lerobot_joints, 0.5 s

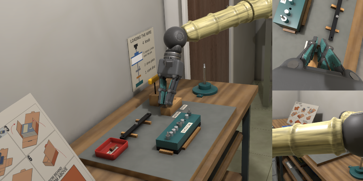R joints 119 54 62 111 -56 -59 -44, 691 -159 81, 1 48 -88, 100 -1 0, 11. Torso joints 518. Base. Camera 191 883 568, 48 -80 -36, -87 -48 -10
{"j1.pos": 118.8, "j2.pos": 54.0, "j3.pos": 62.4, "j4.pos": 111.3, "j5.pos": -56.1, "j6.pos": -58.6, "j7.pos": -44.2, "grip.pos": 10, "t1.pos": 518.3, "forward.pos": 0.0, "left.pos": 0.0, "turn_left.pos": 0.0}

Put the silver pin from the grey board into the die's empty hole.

{"j1.pos": 120.0, "j2.pos": 53.9, "j3.pos": 63.3, "j4.pos": 110.8, "j5.pos": -55.0, "j6.pos": -60.3, "j7.pos": -43.9, "grip.pos": 0, "t1.pos": 519.3, "forward.pos": 0.0, "left.pos": 0.0, "turn_left.pos": 0.0}
